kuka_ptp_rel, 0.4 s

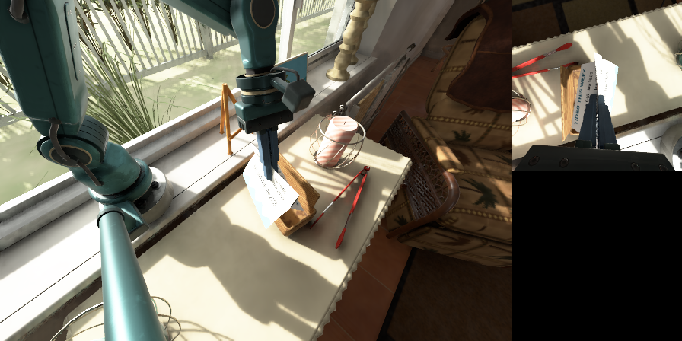R joints 26 21 98 -22 61 -84, 217 -233 156, -12 -31 -94, -93 37 0, 2. Camera 53 -349 426, 43 41 -80, 69 -72 0

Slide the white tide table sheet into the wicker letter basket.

PTP_REL {A1 -0.77, A2 1.03, A3 -0.94, A4 0.63, A5 -1.38, A6 -3.98}
GRIP(0.0)
